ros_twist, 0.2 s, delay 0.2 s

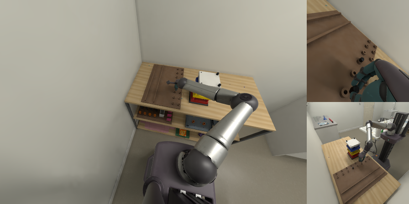R 676 92 71, 6 0 -100, 100 6 6, 11, tips 15 33 124, 24 58 125, 6 59 125, -10 40 59, -21 40 53. Base. Camera 13 168 800, 54 12 -84, 21 -98 0

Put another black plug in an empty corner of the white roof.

twist: {linear: {x: -0.045, y: -0.100, z: 0.192}, angular: {x: 0.00, y: 0.00, z: -0.06}}
gripper: {position: 0.000}
thumb: {thumb_x: 0.000, thumb_y: 0.000, thumb_z: 0.000}
index: {index_x: 0.000, index_y: 0.000, index_z: 0.000}
middle: {middle_x: 0.000, middle_y: 0.000, middle_z: 0.000}
ring: {ring_x: 0.000, ring_y: 0.000, ring_z: 0.000}
little: {little_x: 0.000, little_y: 0.000, little_z: 0.000}
cmd_vel: {linear: {x: 0.000, y: 0.000}, angular: {z: 0.00}}
